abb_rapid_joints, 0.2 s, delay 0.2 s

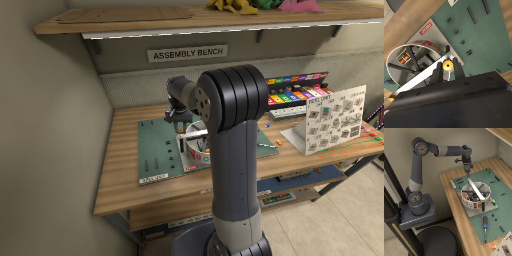R joints -7 30 79 0 70 -152, 524 59 180, 1 0 -100, 35 94 0, 26. Torso joints 519. Base. Camera 21 134 688, 69 -18 -70, -25 -97 0
MoveAbsJ [-7.1,30.5,78.9,0.1,70.3,-152.5], vmax, fine, tool0;
g_MoveTo 25.6;
Set_torso [519.0];
Set_base [0.0,0.0,0.0];

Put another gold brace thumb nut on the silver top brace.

MoveAbsJ [-7.2,31.1,79.9,0.1,68.6,-152.4], vmax, fine, tool0;
g_MoveTo 15.3;
Set_base [-0.1,0.0,0.0];
